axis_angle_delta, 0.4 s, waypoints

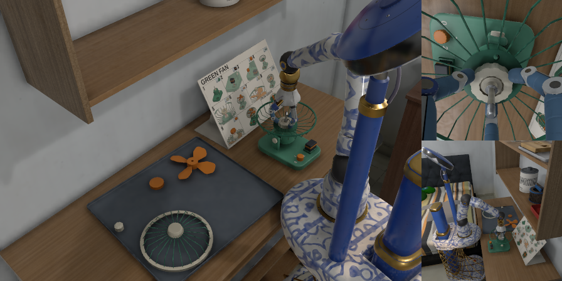R 449 -112 138, -1 0 -100, 98 -22 -1, 48, tips 0 -32 146, 28 16 145, -28 16 146. Base. Camera -500 849 1190, 64 -41 -65, -58 -82 -4

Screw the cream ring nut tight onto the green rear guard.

position: 0.1 0.0 0.1; rotation: -0.01 0.00 -1.00 49.4; gripper: 3.4; thumb: 0.0 2.2 -0.9; index: -2.8 -1.5 -1.4; middle: 2.8 -1.6 -1.5
base: 0.0 0.0 0.0
